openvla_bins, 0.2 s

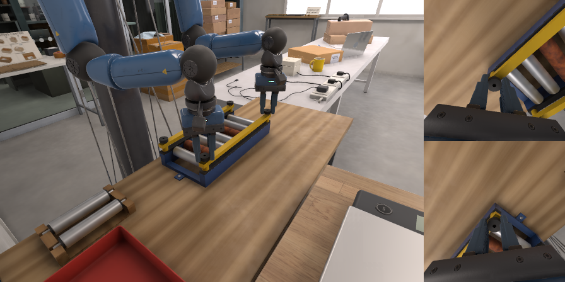R -19 34 593, 4 86 52, -98 12 -13, 25. L 194 -110 816, 4 85 52, -100 -1 8, 25. Base. Camera 435, -4 -85 -52

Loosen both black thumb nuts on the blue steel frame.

128 128 128 126 49 81 41 128 128 128 123 51 82 40 128 128 128
